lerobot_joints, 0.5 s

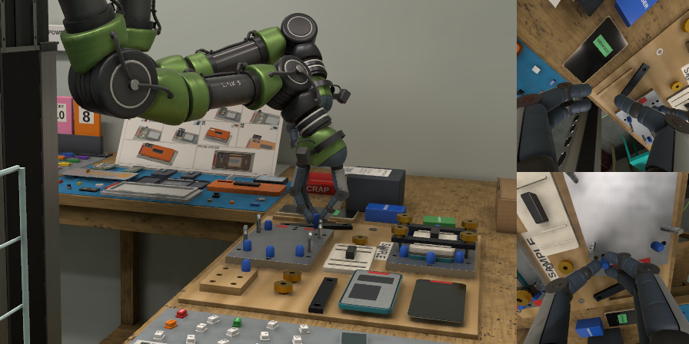R joints -56 15 79 -36 -77 -113, 415 167 59, 0 0 -100, -99 14 0, 3, tips 0 -11 145, 12 11 147, -12 9 147. L joints 36 -13 122 41 -100 108, 366 341 129, 0 0 -100, 68 -73 0, 28, tips 0 23 129, 12 -22 130, -12 -22 130. Torso joints 731. Base. Camera 669 -1224 411, -25 95 -20, 97 26 3
{"right_j1.pos": -56.3, "right_j2.pos": 14.8, "right_j3.pos": 78.9, "right_j4.pos": -36.4, "right_j5.pos": -76.7, "right_j6.pos": -112.7, "right_grip.pos": 3, "right_thumb_x.pos": 0.0, "right_thumb_y.pos": -10.6, "right_thumb_z.pos": 145.5, "right_index_x.pos": 11.5, "right_index_y.pos": 10.5, "right_index_z.pos": 146.9, "right_middle_x.pos": -11.5, "right_middle_y.pos": 9.3, "right_middle_z.pos": 146.9, "left_j1.pos": 36.0, "left_j2.pos": -12.5, "left_j3.pos": 121.6, "left_j4.pos": 40.6, "left_j5.pos": -100.1, "left_j6.pos": 107.6, "left_grip.pos": 22, "left_thumb_x.pos": 0.0, "left_thumb_y.pos": 23.2, "left_thumb_z.pos": 129.1, "left_index_x.pos": 11.5, "left_index_y.pos": -22.2, "left_index_z.pos": 130.4, "left_middle_x.pos": -11.5, "left_middle_y.pos": -22.2, "left_middle_z.pos": 130.4, "t1.pos": 731.1, "forward.pos": 0.0, "left.pos": 0.0, "turn_left.pos": 0.0}

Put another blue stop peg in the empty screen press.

{"right_j1.pos": -56.3, "right_j2.pos": 14.7, "right_j3.pos": 78.1, "right_j4.pos": -36.5, "right_j5.pos": -75.8, "right_j6.pos": -112.1, "right_grip.pos": 0, "right_thumb_x.pos": 0.0, "right_thumb_y.pos": -6.6, "right_thumb_z.pos": 144.2, "right_index_x.pos": 11.5, "right_index_y.pos": 5.6, "right_index_z.pos": 145.0, "right_middle_x.pos": -11.5, "right_middle_y.pos": 6.4, "right_middle_z.pos": 145.9, "left_j1.pos": 36.0, "left_j2.pos": -12.5, "left_j3.pos": 121.6, "left_j4.pos": 40.6, "left_j5.pos": -100.2, "left_j6.pos": 107.6, "left_grip.pos": 23, "left_thumb_x.pos": 0.0, "left_thumb_y.pos": 23.4, "left_thumb_z.pos": 129.2, "left_index_x.pos": 11.5, "left_index_y.pos": -22.5, "left_index_z.pos": 130.6, "left_middle_x.pos": -11.5, "left_middle_y.pos": -22.5, "left_middle_z.pos": 130.6, "t1.pos": 731.1, "forward.pos": 0.1, "left.pos": -0.1, "turn_left.pos": 0.0}
